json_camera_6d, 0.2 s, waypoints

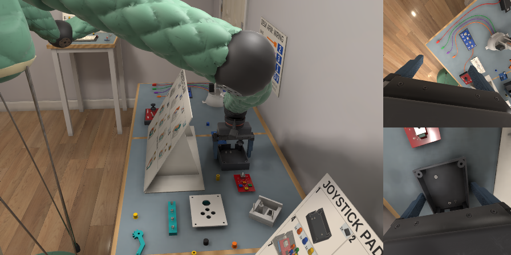R 145 95 1213, -1 87 49, -100 3 -7, 110. L -149 -486 1645, 0 86 50, 70 36 -62, 110. Base. Camera 1503, 0 -87 -49
{"right": {"position": [0.145, 0.095, 1.213], "rotation": [0.074, 0.490, -0.868, -0.997, 0.031, -0.067], "gripper": 0.110}, "left": {"position": [-0.149, -0.486, 1.645], "rotation": [0.712, -0.356, 0.605, 0.702, 0.357, -0.616], "gripper": 0.110}, "base": [0.000, 0.000, 0.000]}

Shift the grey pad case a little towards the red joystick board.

{"right": {"position": [0.144, 0.095, 1.213], "rotation": [0.074, 0.490, -0.869, -0.997, 0.031, -0.067], "gripper": 0.090}, "left": {"position": [-0.149, -0.486, 1.645], "rotation": [0.712, -0.356, 0.606, 0.702, 0.357, -0.616], "gripper": 0.110}, "base": [0.000, 0.000, 0.000]}
